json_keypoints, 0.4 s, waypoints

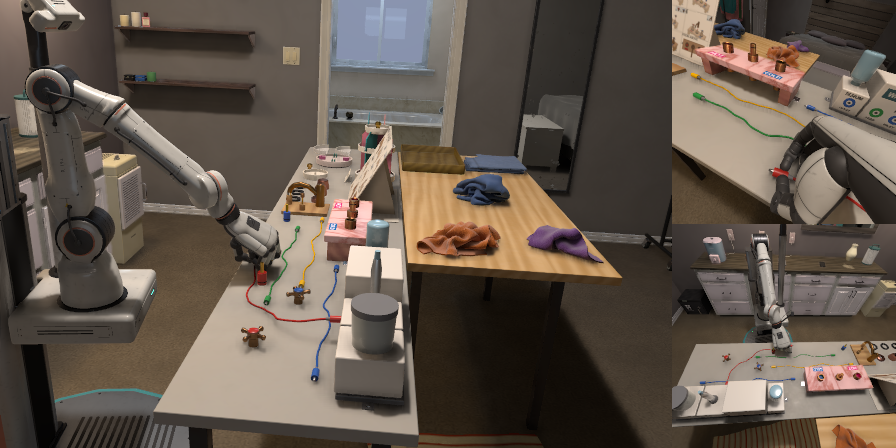R 476 111 5, -8 36 -93, 99 -7 -11, 0, tips 24 49 155, 27 77 157, 9 61 93, -14 58 83, -30 58 75. Base. Camera 547 -1403 672, 9 94 -34, 100 -8 4
{"arm": {"points": [485.9, 68.0, 116.3, 466.4, 112.2, 6.0, 486.2, 110.7, 3.7], "thumb": [24.1, 48.6, 154.5], "index": [26.9, 77.0, 156.9], "middle": [9.0, 61.2, 93.1], "ring": [-13.8, 57.9, 83.2], "little": [-30.4, 57.6, 75.1]}, "base": [0.0, 0.0, 0.000]}

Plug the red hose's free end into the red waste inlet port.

{"arm": {"points": [487.6, 36.9, 166.5, 473.9, 82.4, 55.9, 493.5, 79.0, 53.8], "thumb": [25.4, 57.6, 150.4], "index": [27.9, 67.1, 150.8], "middle": [9.0, 64.0, 88.9], "ring": [-14.8, 60.2, 80.1], "little": [-30.5, 58.9, 72.2]}, "base": [-0.2, 0.1, 0.000]}
